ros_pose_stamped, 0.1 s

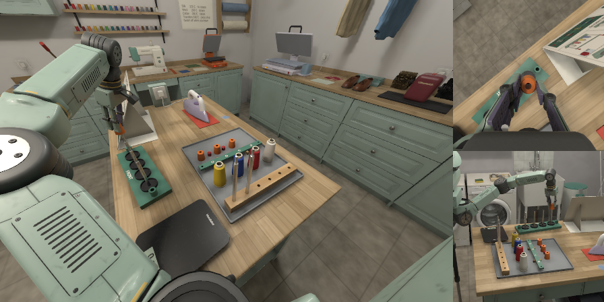R 862 140 1069, 16 27 -95, 87 -50 0, 29. Base. Head -24 40. Camera 234 -34 1356, 70 -31 -64, -40 -91 0
pose: {position: {x: 0.8623, y: 0.1404, z: 1.0686}, orientation: {x: -0.855, y: -0.495, z: -0.136, w: 0.077}}
gripper: {position: 0.0286}
base: {forward: 0.0000, left: 0.0000, turn_left: 0.000}
head: {pan: -0.416, tilt: 0.697}

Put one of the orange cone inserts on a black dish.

pose: {position: {x: 0.8618, y: 0.1407, z: 1.0601}, orientation: {x: -0.855, y: -0.495, z: -0.136, w: 0.077}}
gripper: {position: 0.0000}
base: {forward: 0.0000, left: 0.0001, turn_left: 0.000}
head: {pan: -0.414, tilt: 0.696}
